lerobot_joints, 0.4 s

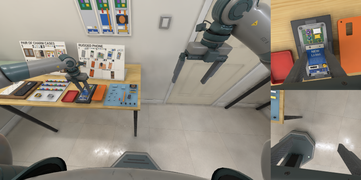R joints 91 46 -59 123 -71 115 -98, 467 -234 1088, 0 0 -100, 0 -100 0, 128. L joints 88 62 -99 101 -93 80 -141, 582 420 841, 0 0 -100, -1 -100 0, 49. Torso joints 658. Base. Camera 134 5 1380, 66 3 -75, 5 -100 0
{"right_j1.pos": 91.0, "right_j2.pos": 45.9, "right_j3.pos": -59.5, "right_j4.pos": 123.1, "right_j5.pos": -71.2, "right_j6.pos": 115.2, "right_j7.pos": -98.3, "right_grip.pos": 100, "left_j1.pos": 88.2, "left_j2.pos": 61.9, "left_j3.pos": -98.5, "left_j4.pos": 100.6, "left_j5.pos": -92.9, "left_j6.pos": 80.1, "left_j7.pos": -141.4, "left_grip.pos": 38, "t1.pos": 657.5, "forward.pos": 0.0, "left.pos": 0.0, "turn_left.pos": 0.0}

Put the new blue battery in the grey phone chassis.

{"right_j1.pos": 91.0, "right_j2.pos": 45.8, "right_j3.pos": -59.5, "right_j4.pos": 123.0, "right_j5.pos": -71.2, "right_j6.pos": 115.2, "right_j7.pos": -98.4, "right_grip.pos": 100, "left_j1.pos": 88.1, "left_j2.pos": 61.8, "left_j3.pos": -99.0, "left_j4.pos": 100.3, "left_j5.pos": -93.1, "left_j6.pos": 79.4, "left_j7.pos": -141.6, "left_grip.pos": 50, "t1.pos": 657.5, "forward.pos": 0.0, "left.pos": 0.0, "turn_left.pos": 0.0}
